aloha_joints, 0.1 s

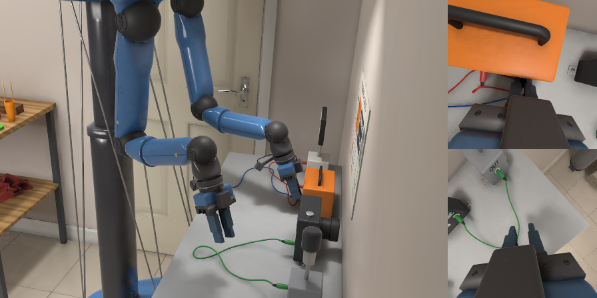R joints 32 -15 126 0 -87 1, 366 -396 124, 33 -21 -92, -54 -84 -1, 26. L joints -30 9 88 -11 -77 31, 522 9 54, 37 0 -93, 0 -100 0, 11. Torso joints 800. Base. Camera 568 -1406 812, -19 90 -40, 97 22 4
[-0.523, 0.157, 1.529, -0.192, -1.352, 0.535, 0.12, 0.564, -0.270, 2.193, 0.002, -1.518, 0.013, 0.28, 0.800, 0.000, 0.000, 0.000]

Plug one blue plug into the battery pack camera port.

[-0.524, 0.155, 1.532, -0.192, -1.354, 0.536, 0.25, 0.564, -0.270, 2.193, 0.002, -1.518, 0.013, 0.28, 0.800, 0.000, 0.000, 0.000]
